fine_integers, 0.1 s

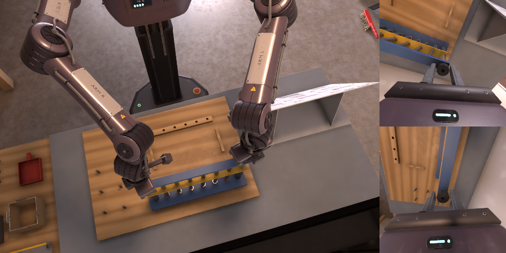R 628 -159 270, 0 0 -100, 97 25 0, 36. L 630 161 271, 0 0 -100, -25 97 0, 36. Base. Camera 874 -51 1216, -38 7 -92, 26 97 -3
62839,-15863,26965,19260,24764,8,3593,62974,16132,27051,-3913,31165,-13,3591,0,0,0

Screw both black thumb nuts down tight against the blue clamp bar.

62843,-15856,26985,17338,26156,19,0,62908,16163,26978,-5633,30912,-8,0,-2,-6,2
